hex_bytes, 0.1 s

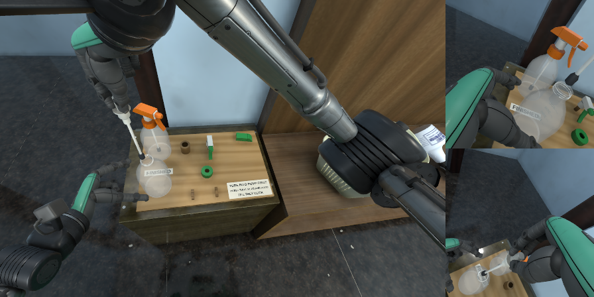R -143 212 226, -6 100 0, -72 -4 69, 3, tips 15 38 125, 24 56 126, 6 57 125, -10 43 56, -22 42 51. L -182 444 201, 69 53 50, 60 -2 -80, 96, tips 15 10 124, 24 -103 125, 7 -104 125, -10 -40 66, -21 -39 60. Base. Head -10 25. Camera 976, 7 82 57, 100 -9 0

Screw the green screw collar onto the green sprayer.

800800800800800800FFF800800800800800800800800800800800800800800800800800800800800800000800800800800800800800800800800800800800800800800800800800800
